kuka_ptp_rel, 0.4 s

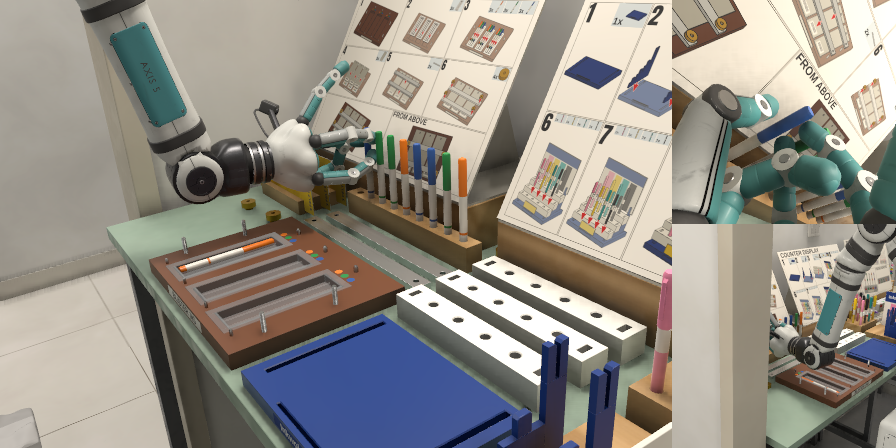R joints 0 38 126 9 -73 88, 703 -33 121, 99 -14 -4, -14 -99 0, 25, tips 0 -20 147, 110 -36 130, 12 16 146, -11 17 146, 20 7 93. Torso joints 571. Base. Camera 205 -822 392, 45 81 -39, 85 -52 -9

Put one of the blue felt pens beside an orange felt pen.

PTP_REL {A1 0.04, A2 0.04, A3 -0.07, A4 -0.04, A5 0.03, A6 0.01}
GRIP(10.2)
SET_thumb({thumb_x 0.0, thumb_y 9.9, thumb_z 0.0})
SET_middle({middle_x -3.8, middle_y -6.8, middle_z 0.1})
SET_ring({ring_x 4.0, ring_y -6.1, ring_z 0.0})
